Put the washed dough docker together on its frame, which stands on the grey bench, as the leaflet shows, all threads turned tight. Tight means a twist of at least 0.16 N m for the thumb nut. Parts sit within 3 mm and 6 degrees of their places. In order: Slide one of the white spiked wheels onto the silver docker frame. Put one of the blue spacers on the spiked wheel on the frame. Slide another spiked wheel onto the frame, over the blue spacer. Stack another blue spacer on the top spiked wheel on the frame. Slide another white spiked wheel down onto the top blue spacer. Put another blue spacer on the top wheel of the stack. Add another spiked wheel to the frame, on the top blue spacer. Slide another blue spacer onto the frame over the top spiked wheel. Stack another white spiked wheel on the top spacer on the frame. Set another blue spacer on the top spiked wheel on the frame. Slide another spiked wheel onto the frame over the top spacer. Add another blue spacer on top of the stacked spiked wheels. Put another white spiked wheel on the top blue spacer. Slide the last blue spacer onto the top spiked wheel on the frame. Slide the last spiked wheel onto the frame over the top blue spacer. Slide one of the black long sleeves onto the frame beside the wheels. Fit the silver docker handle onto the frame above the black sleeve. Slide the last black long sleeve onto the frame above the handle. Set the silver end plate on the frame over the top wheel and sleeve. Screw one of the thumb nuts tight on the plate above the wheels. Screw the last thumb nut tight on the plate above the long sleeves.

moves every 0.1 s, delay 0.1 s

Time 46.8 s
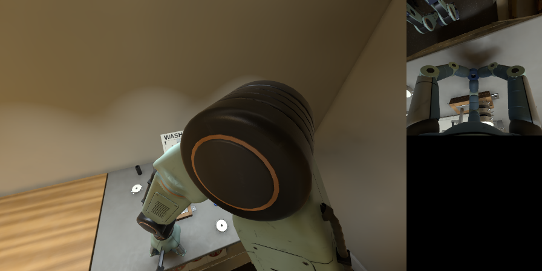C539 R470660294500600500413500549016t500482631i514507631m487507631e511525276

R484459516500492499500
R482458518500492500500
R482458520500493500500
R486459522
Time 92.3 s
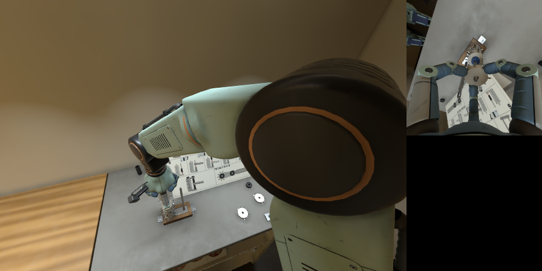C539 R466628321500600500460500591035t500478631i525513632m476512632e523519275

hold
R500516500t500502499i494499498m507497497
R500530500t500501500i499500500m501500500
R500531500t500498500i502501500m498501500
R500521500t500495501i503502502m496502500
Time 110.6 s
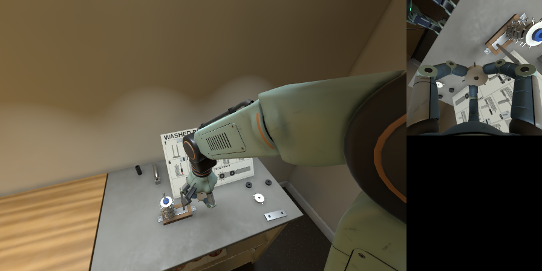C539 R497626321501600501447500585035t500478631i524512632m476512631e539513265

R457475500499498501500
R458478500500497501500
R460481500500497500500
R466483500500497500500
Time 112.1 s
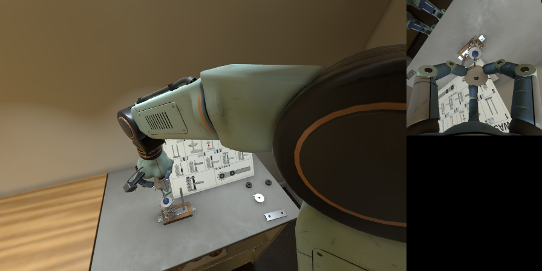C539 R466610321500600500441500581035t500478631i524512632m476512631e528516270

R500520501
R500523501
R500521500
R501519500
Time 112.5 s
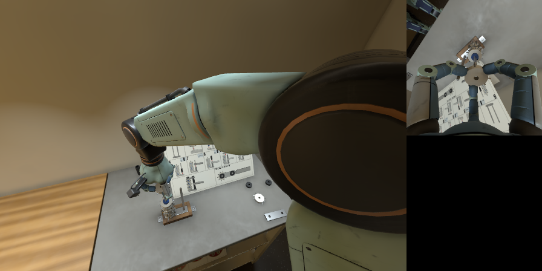C539 R466619321500600500441500581035t500478631i524512632m476512631e526517272

R501516500
R500514500
R500513500
R500512500
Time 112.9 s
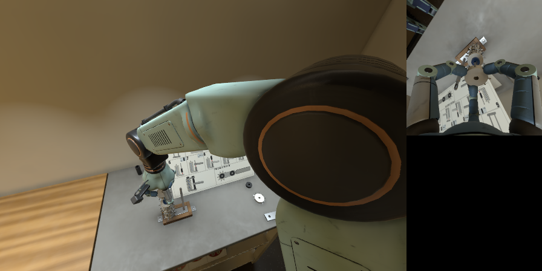C539 R466625321500600500441500581035t500478631i524512632m476512631e524518273

R500510500
R500506500
Rt500504498i488496494
hold
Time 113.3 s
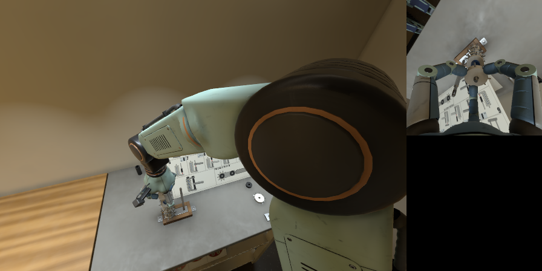C539 R466628321500600500441500581035t500478631i524512632m476512631e523519275

hold
R500510500t500502499i494498497m506498498
R500520500t500500499i499500500m501500500
R500520500t500498500i502501500m498501500
R500513500t500495501i504502501m497502501
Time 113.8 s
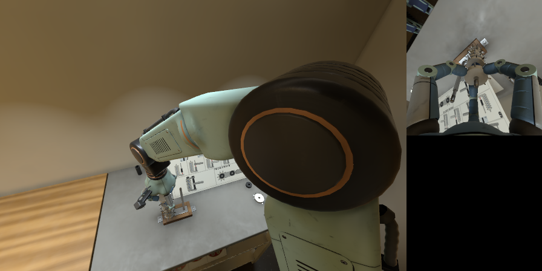C539 R466632321500600500441500581035t500477631i524512632m475512632e521520276

R500499500t500495501m497502502
R500484500t500495500m498502501
R500469500t500496500i501501500m500501499
R502462501t500497500i500502500m500501499
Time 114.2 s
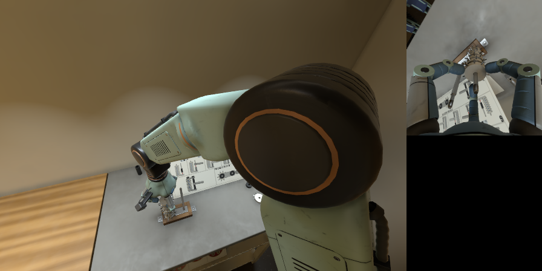C539 R466631321500600500441500581044t500471632i528514633m472514633e523519275

R514465507500504500500t500498501
R528474515500509501500m500501500
R538487521500513502500t500499500
R544498524500515502500t500499500
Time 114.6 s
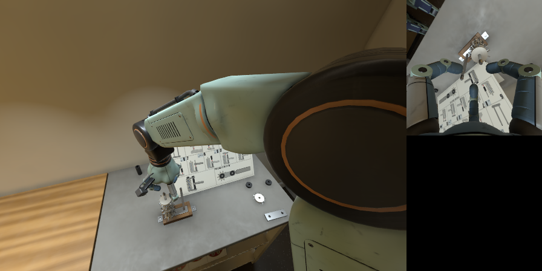C539 R472618324499600501446499584046t500469633i528516633m473515632e529516271

R546505525500516501500
R547507525500516501500
R546507524500515501500
R546507524500515501500
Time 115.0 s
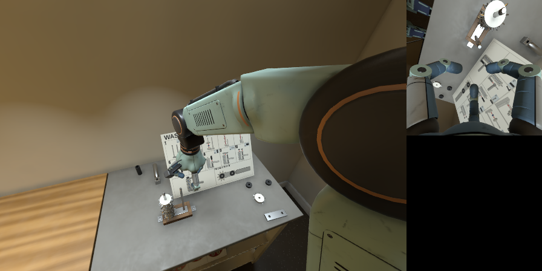C539 R491619335496600501468498595047t500468633i528516633m473515632e536515271

R546507525500515501500
R546507525500516502500
R546508525500516502500
R546508524500515501500
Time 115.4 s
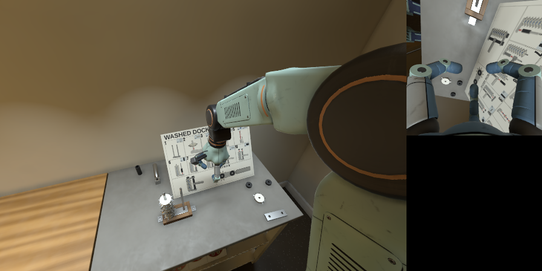C539 R511622346493600501490498600047t500468633i528516633m473515632e539515274

R546508525500515501500
R546508525500516501500
R546507525500515501500
R546507525500515502500
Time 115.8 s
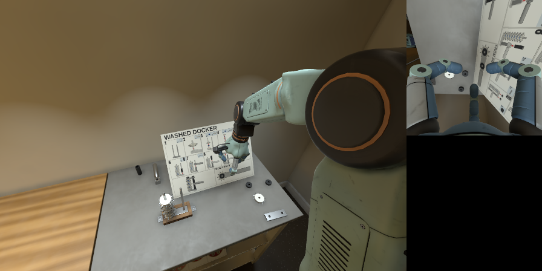C539 R534626358490599502517499599047t500468633i528516633m473515632e545519283

R546508525499515502500
R546508525499515502500
R543508525499515501500
R541508524499515501500
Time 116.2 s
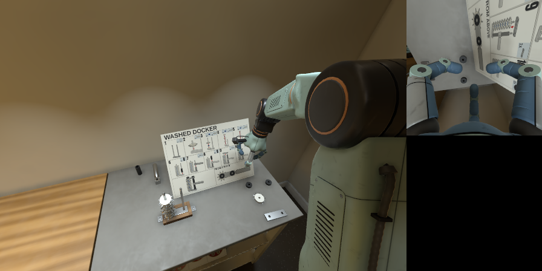C539 R554629368487599503538502592047t500468633i528516633m473515632e551524293

R535508522499513501500
R528508521500510501500
R523509520500509501500
R521509520499509501500
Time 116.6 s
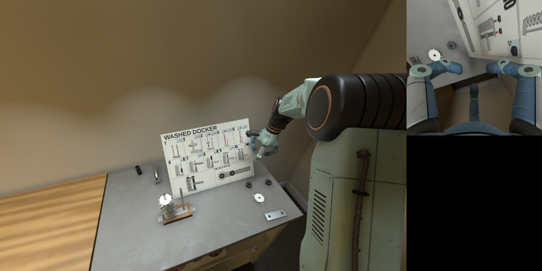C539 R567632377486599504553504585047t500468633i528516633m473515632e556529300

R520510523499508501500
R521513527499508501500
R519515529499508501500
R515514529500507500500
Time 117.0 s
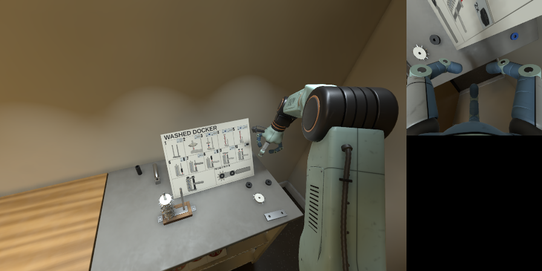C539 R577637389484599504564507576047t500468633i528516633m473515632e564541312

R509514526500507500500
R504514524500506500500
R498515524500503499500
R493515523500498498500
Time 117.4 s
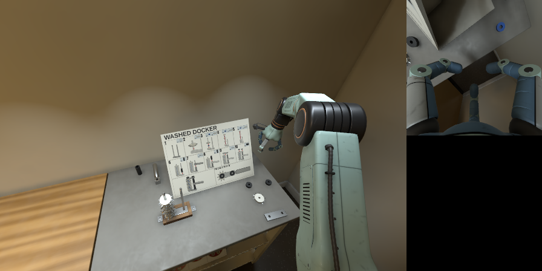C539 R580643399484599504570508570047t500468633i528516633m473515632e566550319

R487517523501493498500
R482518524503489498500
R480518523503485498500
R479518521503483497500
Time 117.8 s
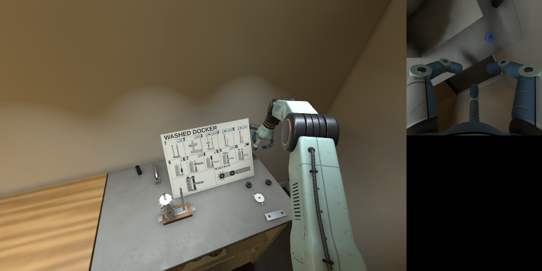C539 R576650409486599504564506576047t500468633i528516633m473515632e564562326

R480518519503483497500
R482517516503484498500
R484517514502486498500
R487515511501490498500
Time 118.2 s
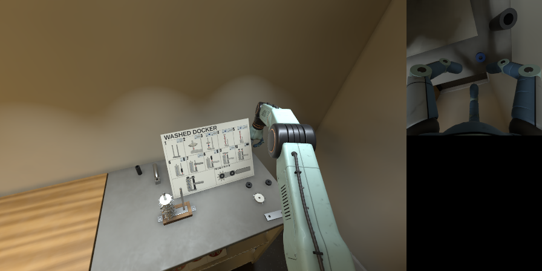C539 R567658417489599504543501590047t500468633i528516633m473515632e560573332

R492510506501494499500
R498503502
hold
hold
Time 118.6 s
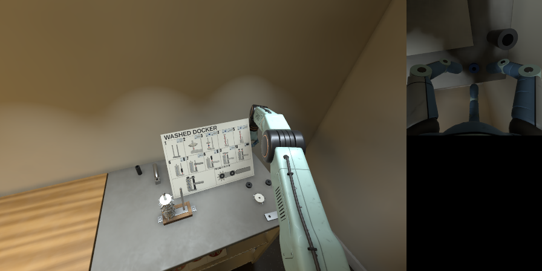C539 R563662420491599504534499594047t500468633i528516633m473515632e558580334

R499506502500499500500
R497511503500498500500
R498509502500498500500
hold
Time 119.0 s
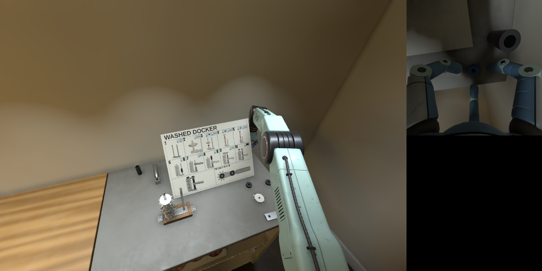C539 R563664421491599504532499595047t500468633i528516633m473515632e558582334

hold
hold
hold
R500506500t500511500i490494500m510494500
R500511499
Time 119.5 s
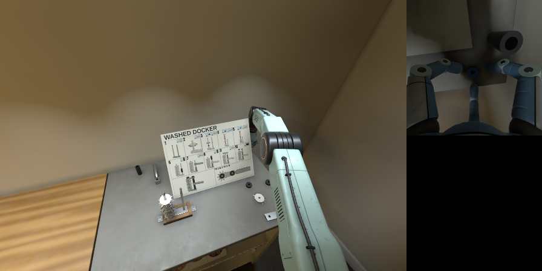C539 R563665421491599504532499595047t500468633i528516633m473515632e558583334

R500509499t500510500i489494500m510494500
Rt500511500i489494500m511494500
Rt500509500i490495500m509495501
Rt500508500i495497500m504498501
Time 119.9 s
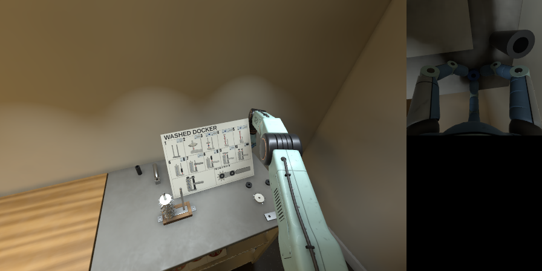C539 R563668421491599504532499595021t500481633i516509633m484509632e558584335

Rt500498498i496497496m503499497
R500501500500500500500t500502494i490494490m509495491
R501495500t500507491i484491485m515492487
R503486499500502500500t500509493i485492488
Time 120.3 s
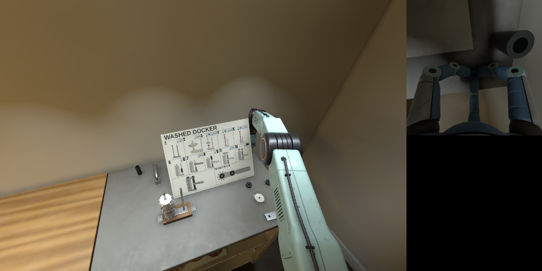C539 R563668421491599504532499595017t500482632i514507633m486507632e558583335

R512478492499506502500i486493490
R521474484498511503500
R529472479498514504500
R531473476498515504500
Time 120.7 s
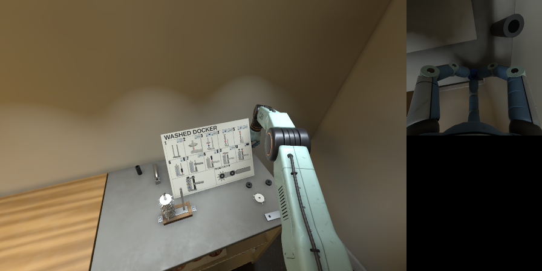C539 R568659417489599504540500592016t500482631i513507631m486507632e561575332

R528477475498513503500
R522481476498508503500
R514483477
R508484478499500501500
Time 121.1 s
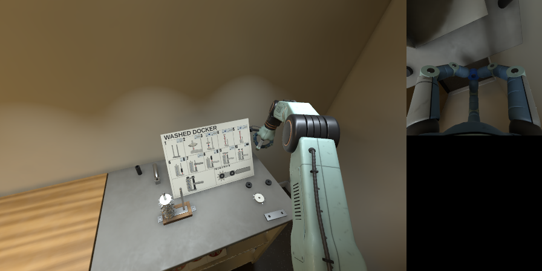C539 R579649407484599505555505583016t500482631i513507631m486507632e567560325

R502485477500496501500
R497486476501494501500
R490486473501493500500
R484485471500492499500
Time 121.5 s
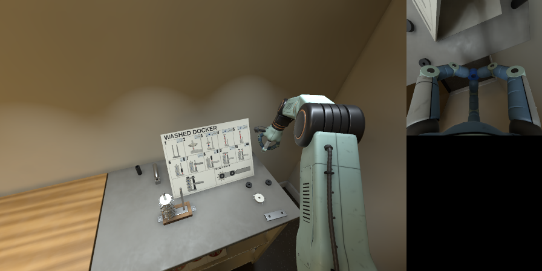C539 R580642395483598505551505586016t500482631i513507631m486507632e565545315

R481485471500492499500
R480487473501493499500
R481490477501493500500
R481491480500493500500t500509495m515492488
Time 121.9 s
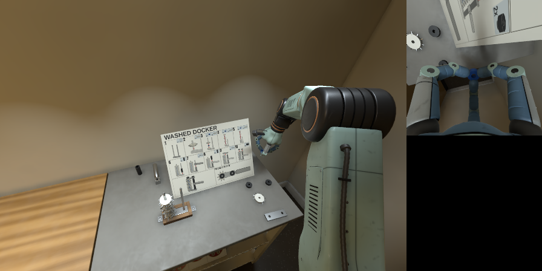C539 R572636383484599505541502591016t500482631i513507631m486507632e560534305

R478492481500492499500
R474492481501492499500
R467492479501492499500
R462492477500491499500
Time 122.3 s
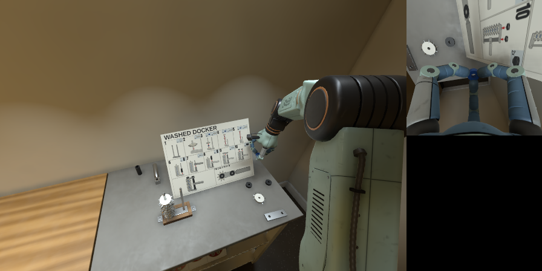C539 R563633376484599504531501595016t500482631i513507631m486507632e556529300

R457492476500490498500
R455492475500490498500
R454492474500490499500
R454492475500490499500i487492491
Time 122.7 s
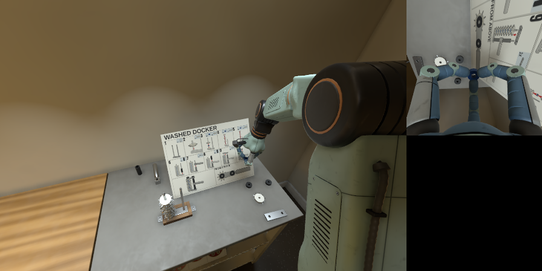C539 R545630365487599503518499598016t500482631i513507631m486507632e548522290

R454492476500490499500
R454492476500491499500
R454492475500491499500
R454492475500490499500
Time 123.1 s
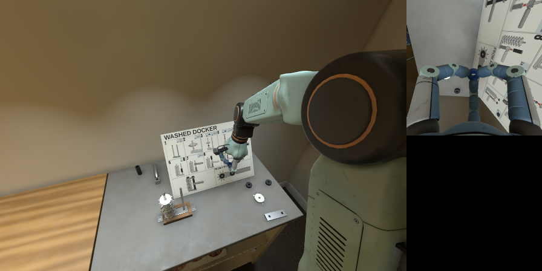C539 R523626353489599502502498600016t500482631i513506632m486507632e541517279

R453492475500490499500
R453493475500490499500
R453492475500490499500
R454492476499490499500
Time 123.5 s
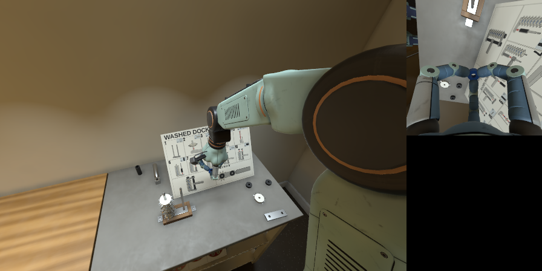C539 R505623344491600501488498599016t500482631i513506632m486507632e538516274

R454492476499490499500
R454493476500490499500
R456493477500491500500
R459493478499492500500
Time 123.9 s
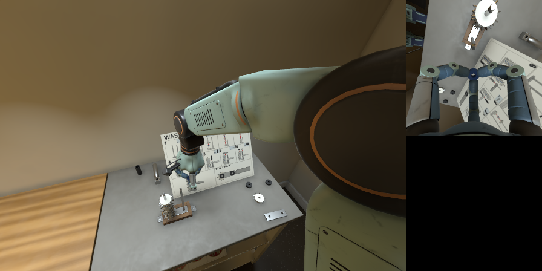C539 R485620333494600500474498596016t500482631i513506632m486507632e534515272

R464494480499492499500i486493491m515491487
R470496485500493500500
R483498491
hold
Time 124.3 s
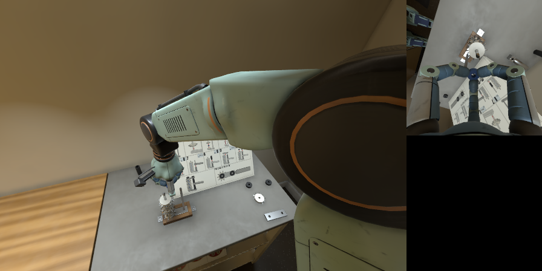C539 R469617325495600499463499593016t500482632i513506632m486506632e529516272

hold
hold
R493499497499498500500
R488498494500497499500
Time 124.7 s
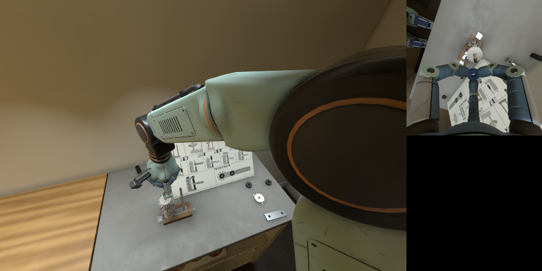C539 R468617324494600499462499592016t500482632i513506632m486506632e528517272

R490499495
hold
hold
hold
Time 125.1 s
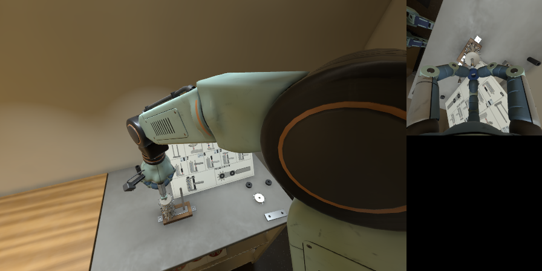C539 R464616322495600499460499591016t500482632i513506632m486506632e527517272

hold
hold
hold
R501507501
R502513501
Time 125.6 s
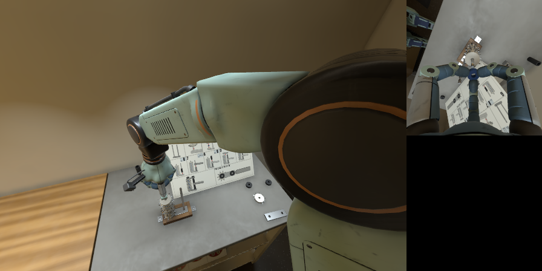C539 R464616322495600499460499591016t500482632i513506632m486506632e527517272

R501515501
R500513500
R500512500
R501512500
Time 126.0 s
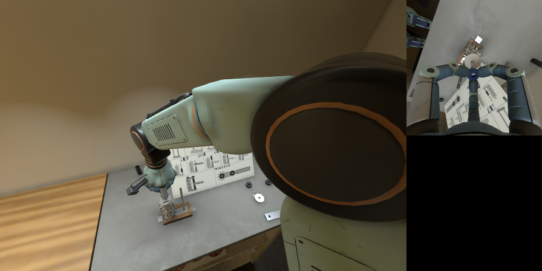C539 R465622322495600499460499591016t500482632i513506632m486506632e525518273

R500512500
R500511500
R500507500
hold
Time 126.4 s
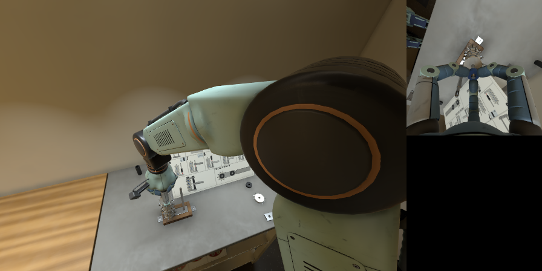C539 R465628322495600499460499591016t500482632i513506632m486506632e524519275

hold
hold
R500507500t500505497i493496496m508495493
R500513500t500501500i499500500m501500500
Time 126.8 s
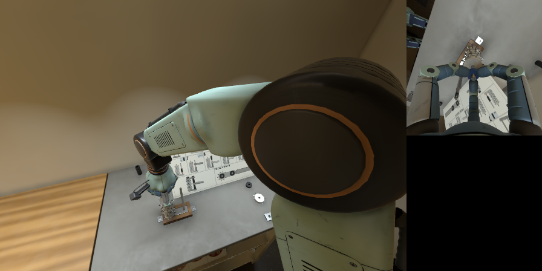C539 R465628322495600499460499591016t500482632i513506632m486506632e524519275

R500514501t500498500i502501500m498501500
R500509500t500495500i503502500m496502500
R500497500t500489500i510506499m490506500
R500484500t500484505i521513509m481512510
